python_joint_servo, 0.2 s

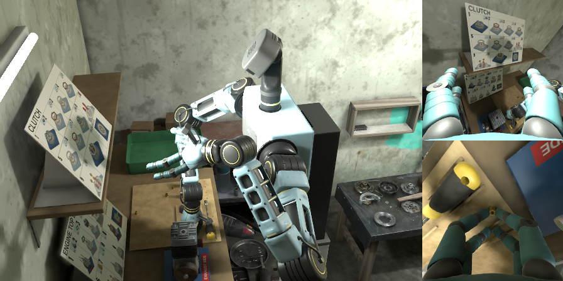R joints 59 30 -115 102 45 -65 42, 319 -105 30, 7 -6 -100, 65 76 0, 8, tips 19 -12 131, 19 12 132, -19 8 131, -19 -9 131. L joints 11 70 41 143 -80 68 -58, 385 204 640, 74 -59 -32, -54 -81 23, 112, tips 19 66 131, 19 -66 131, -19 -66 131, -19 66 131. Torso joints 865. Base. Camera 399 1167 1305, -11 -83 -55, -99 16 -3
right.servo_j([1.026, 0.517, -2.004, 1.782, 0.790, -1.128, 0.731])
right.gripper.move(0.008)
right.move_thumb(0.019, -0.012, 0.131)
right.move_index(0.019, 0.012, 0.132)
right.move_middle(-0.019, 0.008, 0.131)
right.move_ring(-0.019, -0.009, 0.131)
left.servo_j([0.188, 1.222, 0.715, 2.502, -1.391, 1.188, -1.011])
left.gripper.move(0.112)
left.move_thumb(0.019, 0.066, 0.131)
left.move_index(0.019, -0.066, 0.131)
left.move_middle(-0.019, -0.066, 0.131)
left.move_ring(-0.019, 0.066, 0.131)
torso.move(0.865)
base.move(0.000, 0.000, 0.000)

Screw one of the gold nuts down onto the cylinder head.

right.gripper.move(0.004)
right.move_thumb(0.019, -0.010, 0.130)
right.move_index(0.019, 0.009, 0.131)
right.move_middle(-0.019, 0.007, 0.130)
right.move_ring(-0.019, -0.008, 0.130)
